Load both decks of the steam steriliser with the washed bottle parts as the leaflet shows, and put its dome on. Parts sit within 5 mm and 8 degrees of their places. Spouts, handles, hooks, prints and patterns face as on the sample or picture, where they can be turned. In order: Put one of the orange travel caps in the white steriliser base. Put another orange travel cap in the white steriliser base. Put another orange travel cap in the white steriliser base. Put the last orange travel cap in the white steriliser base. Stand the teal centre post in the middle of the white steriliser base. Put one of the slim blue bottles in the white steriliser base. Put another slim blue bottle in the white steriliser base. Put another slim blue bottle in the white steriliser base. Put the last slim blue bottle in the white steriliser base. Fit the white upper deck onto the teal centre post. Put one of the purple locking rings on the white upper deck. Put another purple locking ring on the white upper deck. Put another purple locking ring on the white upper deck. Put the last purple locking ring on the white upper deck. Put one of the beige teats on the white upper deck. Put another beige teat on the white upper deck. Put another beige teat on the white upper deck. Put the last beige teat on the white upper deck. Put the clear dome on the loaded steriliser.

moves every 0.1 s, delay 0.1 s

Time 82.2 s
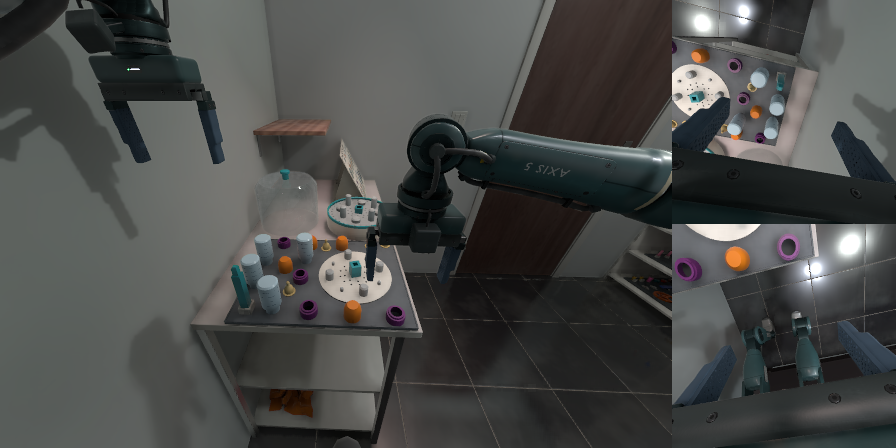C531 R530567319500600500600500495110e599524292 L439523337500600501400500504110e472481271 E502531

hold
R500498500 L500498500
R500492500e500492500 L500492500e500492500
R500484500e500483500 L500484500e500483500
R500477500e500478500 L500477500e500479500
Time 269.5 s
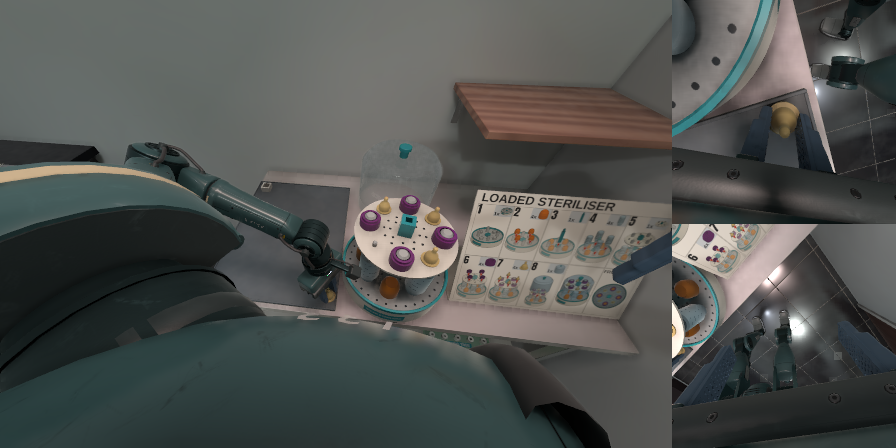C549 R599561273500600500580500440110e625522205 L496640314514599491440502420026e420559333 E536549

L500453501
L500449500
L502450501500497500500
L507452502500493501500e501483505
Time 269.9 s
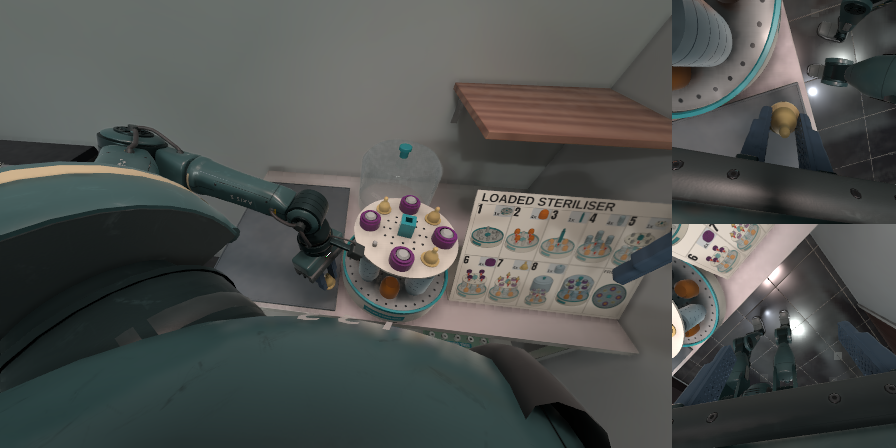C549 R599561273500600500580500440110e625522205 L496619314515599492441502419026e416551332 E536549

L511458503499488501500e507487507
L513465505499484500500e509489507
L514471505500483500500e511493508
L514473505500483500500
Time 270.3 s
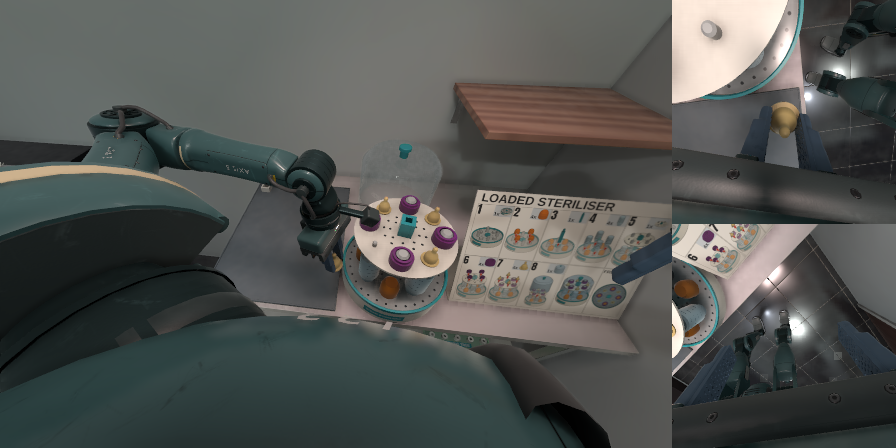C549 R599561273500600500580500440110e625522205 L500602315516598494458501409026e418545335 E536549

L516472506500482500500
L517474507500482500500
L520476507500482500500
L522479508500482500500
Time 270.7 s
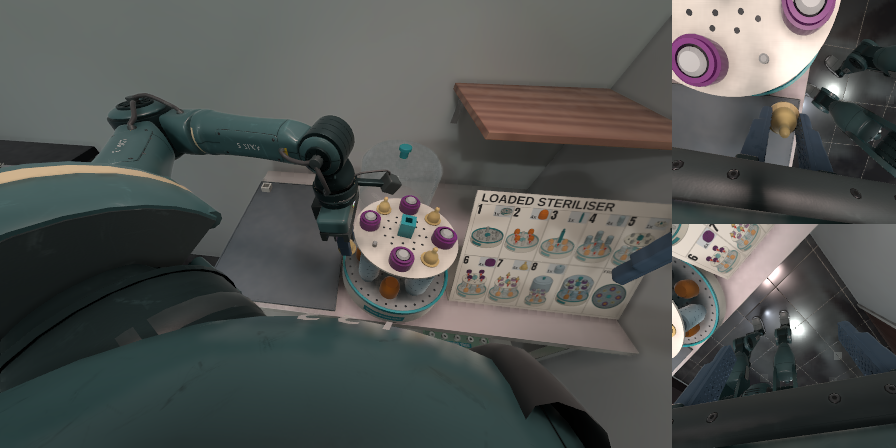C549 R599561273500600500580500440110e625522205 L507590318518598498484501401026e425543339 E536549

L526486509500484500500
L530496510500488500500
L525506508500493500500
L515512505
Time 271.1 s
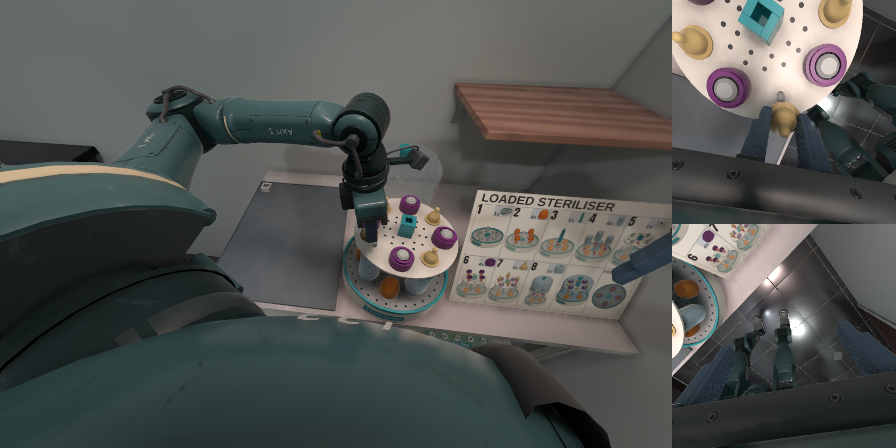C549 R599561273500600500580500440110e625522205 L519586322518598502505501400026e437542343 E536549

L505512502
L501506500
L500502500
hold
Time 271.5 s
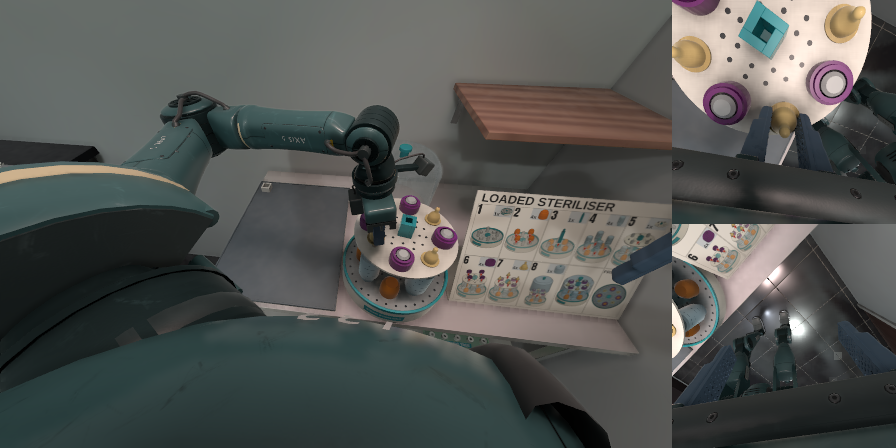C549 R599561273500600500580500440110e625522205 L522589323518598502506501400026e441544344 E536549

hold
L500507500500499499500
L500514501
L500515501500500499500
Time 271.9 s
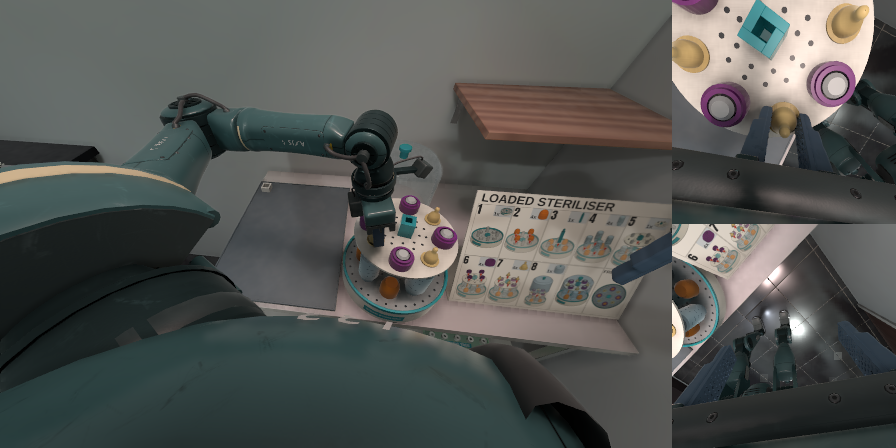C549 R599561273500600500580500440110e625522205 L522591323519598502507501400026e440545344 E536549

L500513500
L500508499
hold
hold
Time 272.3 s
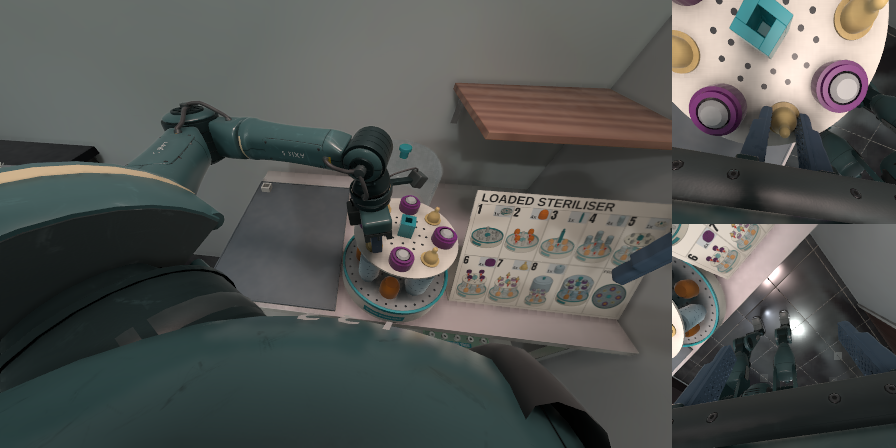C549 R599561273500600500580500440110e625522205 L522596323519598502507501400026e440547343 E536549

hold
L500500500500500500513
hold
hold
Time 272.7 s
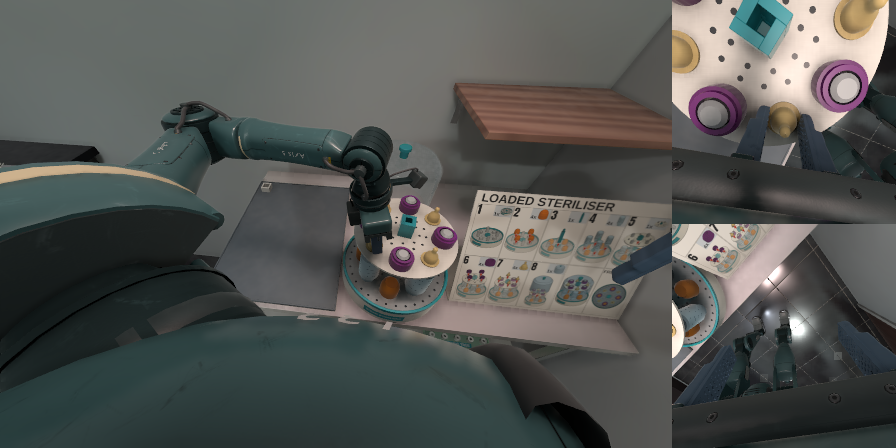C549 R599561273500600500580500440110e625522205 L522596323519598502507501400036e440547343 E536549

hold
L500496501
L500488501
L502480504e502488502
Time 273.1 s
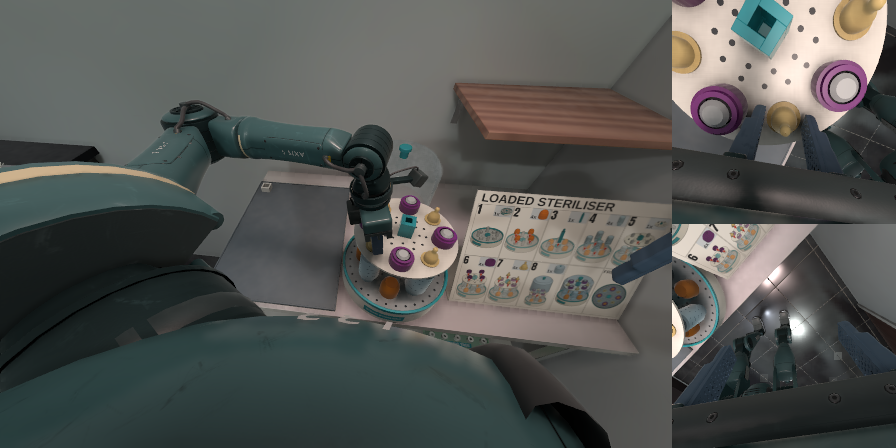C549 R599561273500600500580500440110e625522205 L522595323519598502507501400039e439547343 E536549

L504474509500499500500
L509475521500496499500
L515481536501492497500
L518489544501489495500
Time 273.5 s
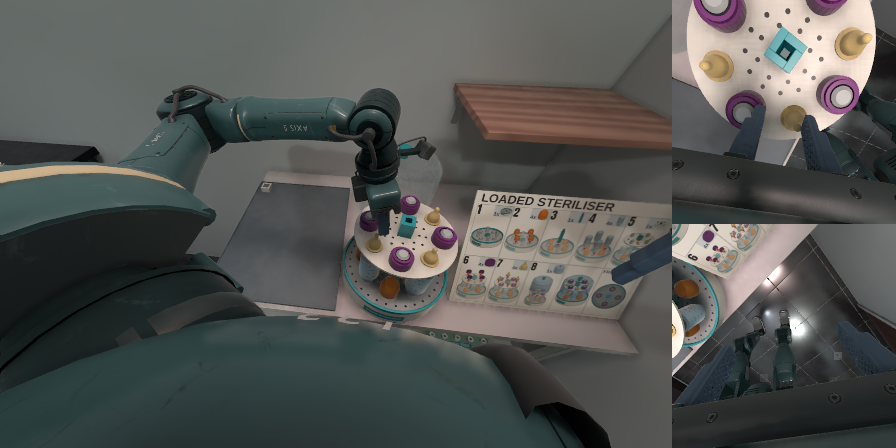C549 R599561273500600500580500440110e625522205 L524585330520598503511501401039e441542344 E536549

L519493547501485494500
L519495547501483494500
L519496546502483494500
L519496547503483494500
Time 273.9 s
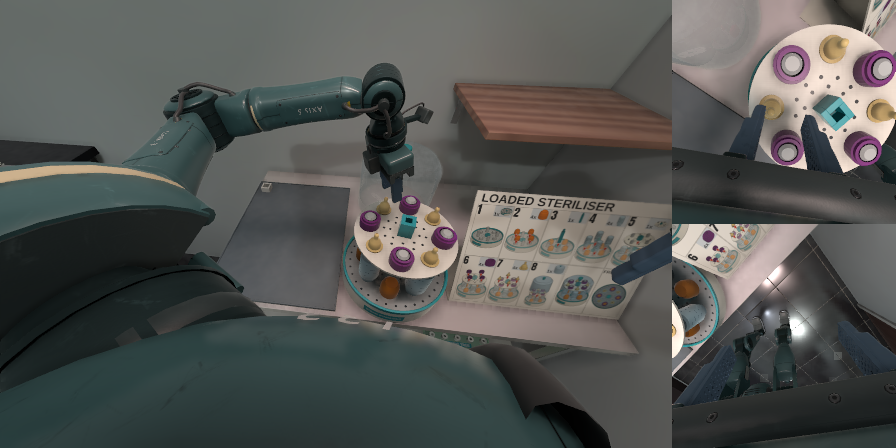C549 R599561273500600500580500440110e625522205 L533581350527596510533500406039e443542344 E536549

L518495546504484494500
L518495546504484494500e514495502
L518495547504483494500e518496502
L518495547505483494500e519500501
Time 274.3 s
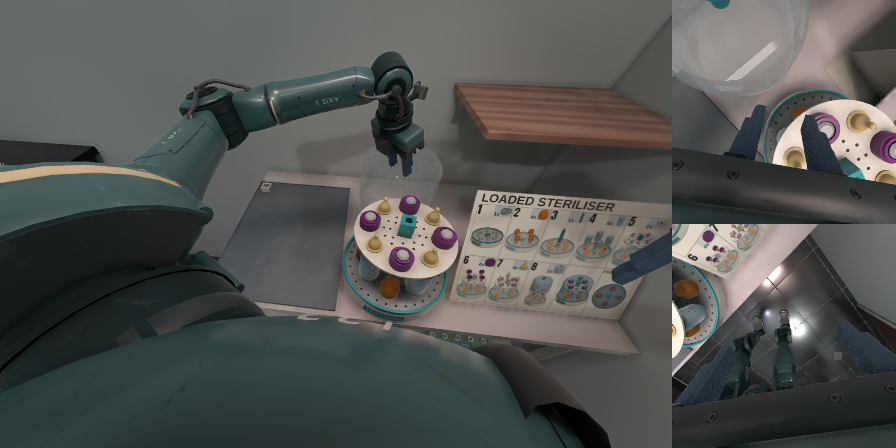C549 R599561273500600500580500440110e625522205 L540579370532592521555500417039e449541345 E536549

L518495547505483494500e523499501
L518495548505484495500
L518495549505485496500
L518497549505487497500
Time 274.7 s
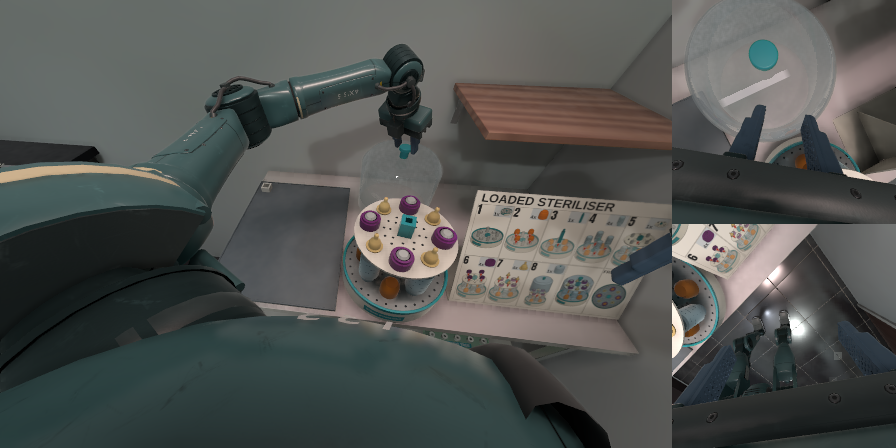C549 R599561273500600500580500440110e625522205 L548576391532588535574500432039e459541346 E536549

L518502547503492498500
L514508536502496498500
L508513521
L503511508
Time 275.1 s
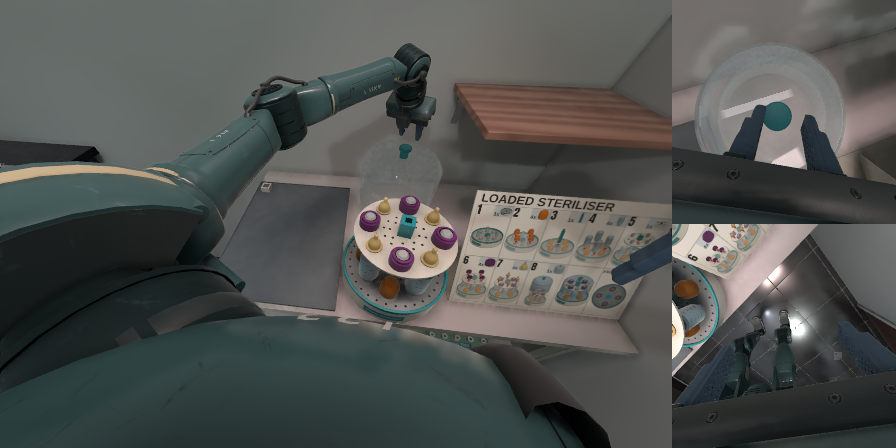C549 R599561273500600500580500440110e625522205 L554578409530586541581499441039e475540343 E536549

L502505502
L501501500
hold
hold
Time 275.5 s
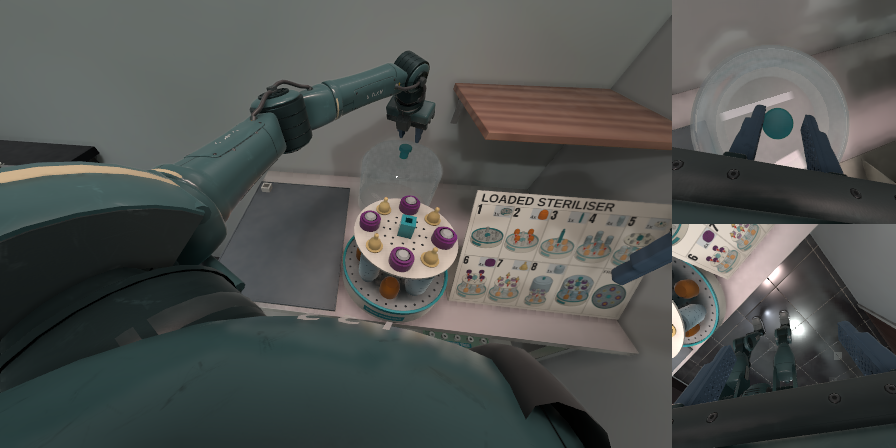C549 R599561273500600500580500440110e625522205 L555580410531586541581499441039e478541343 E536549

L500500500500500500513
hold
hold
hold
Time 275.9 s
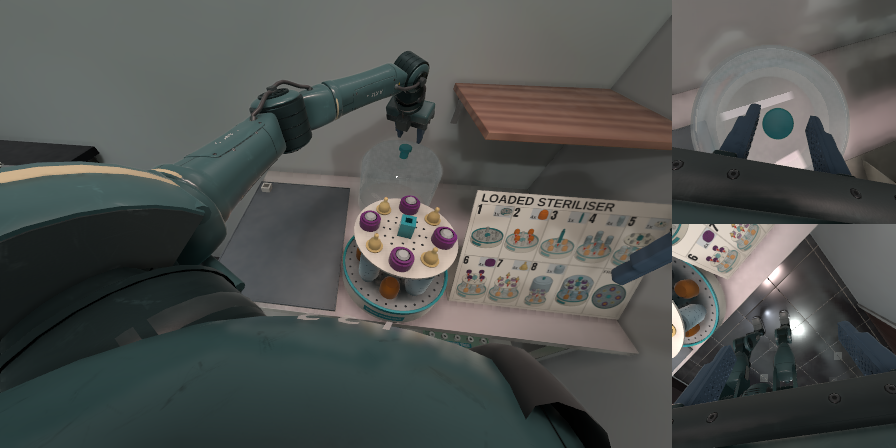C549 R599561273500600500580500440110e625522205 L555580410531586541581500441052e478541343 E536549

L500503501
L499508502500500501500
L499516502
L500522501
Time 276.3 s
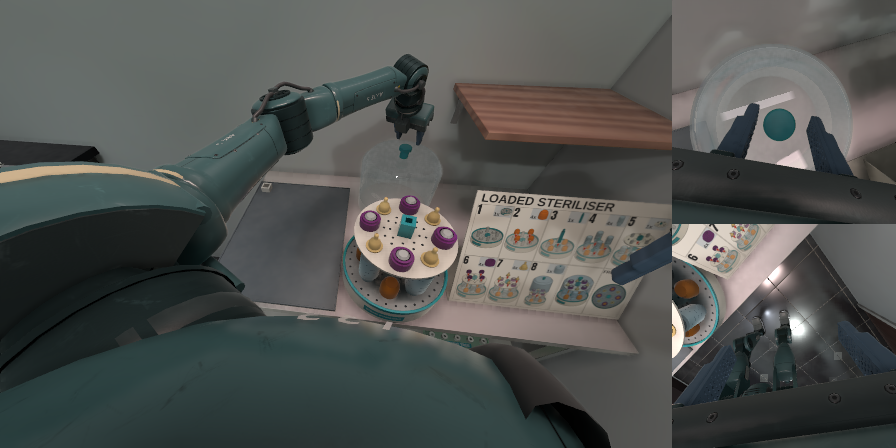C549 R599561273500600500580500440110e625522205 L554583410530586541581500441052e478542343 E536549

L500522500
L500517500
L500510500
hold
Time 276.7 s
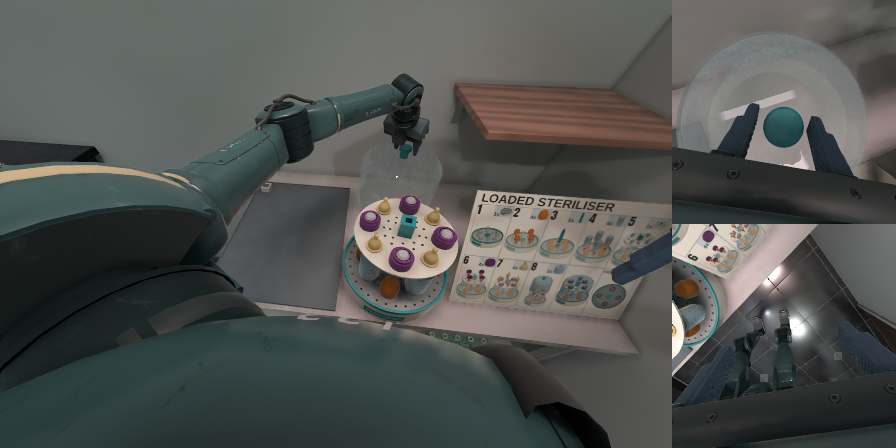C549 R599561273500600500580500440110e625522205 L554591410530586541581500441052e478546342 E536549

L500501500
hold
hold
L500500500500500500477
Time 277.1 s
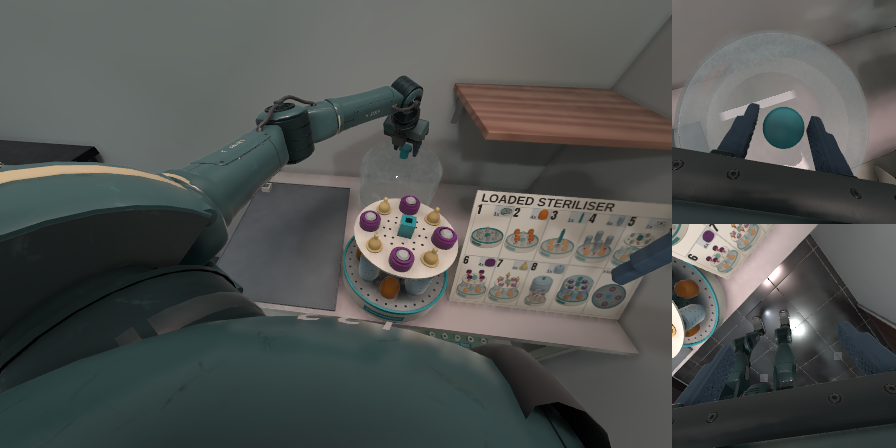C549 R599561273500600500580500440110e625522205 L555592411530586541581500441052e479546342 E536549

hold
hold
hold
hold
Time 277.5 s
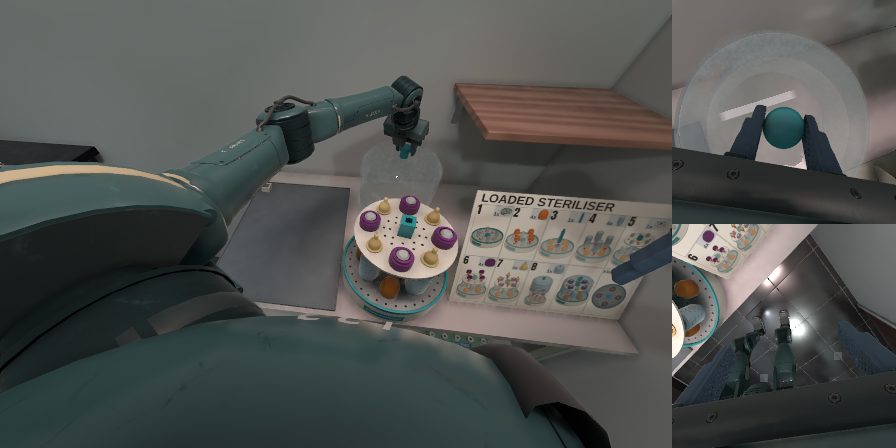C549 R599561273500600500580500440110e625522205 L555592411530586541581500441039e479546342 E536549

hold
L500497500
L500492500
L498482500
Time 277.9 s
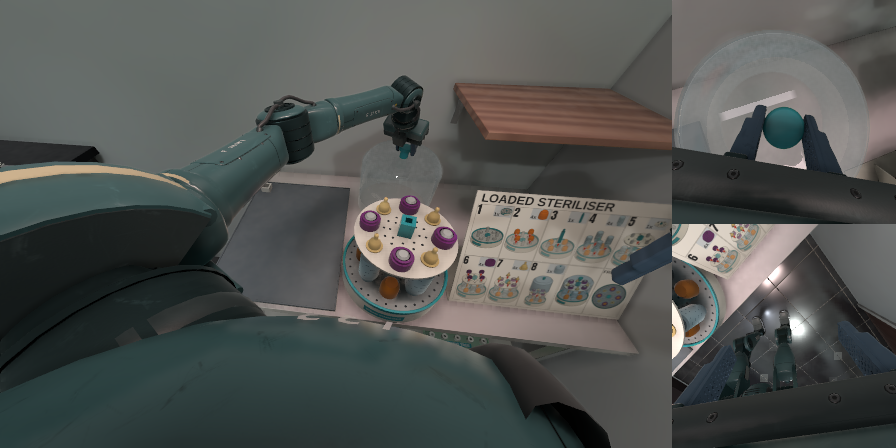C549 R599561273500600500580500440110e625522205 L554591410530586541581500441038e479546342 E536549

L494471499
L487460498
L480454497
L478450497
